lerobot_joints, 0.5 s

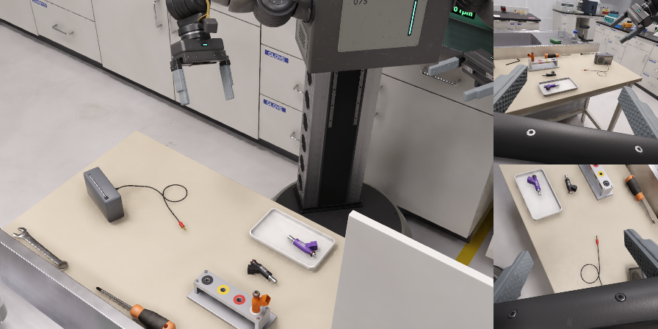R joints 50 113 -20 143 -61 9 -75, 371 -461 263, 67 10 -73, 46 -83 31, 110. L joints 53 46 -35 141 -40 -6 -92, 423 61 282, 26 -96 -7, -96 -25 -10, 110. Torso joints 676. Camera 1508 -554 1103, -73 11 -67, 15 99 0
{"right_j1.pos": 50.1, "right_j2.pos": 112.9, "right_j3.pos": -19.7, "right_j4.pos": 142.8, "right_j5.pos": -60.8, "right_j6.pos": 8.6, "right_j7.pos": -74.6, "right_grip.pos": 100, "left_j1.pos": 53.2, "left_j2.pos": 46.2, "left_j3.pos": -34.9, "left_j4.pos": 140.6, "left_j5.pos": -39.9, "left_j6.pos": -5.9, "left_j7.pos": -92.4, "left_grip.pos": 100, "t1.pos": 675.8}

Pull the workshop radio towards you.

{"right_j1.pos": 60.1, "right_j2.pos": 116.3, "right_j3.pos": -33.1, "right_j4.pos": 141.8, "right_j5.pos": -57.8, "right_j6.pos": 8.8, "right_j7.pos": -79.3, "right_grip.pos": 93, "left_j1.pos": 55.4, "left_j2.pos": 40.1, "left_j3.pos": -39.0, "left_j4.pos": 140.8, "left_j5.pos": -43.1, "left_j6.pos": -13.0, "left_j7.pos": -91.4, "left_grip.pos": 83, "t1.pos": 675.8}
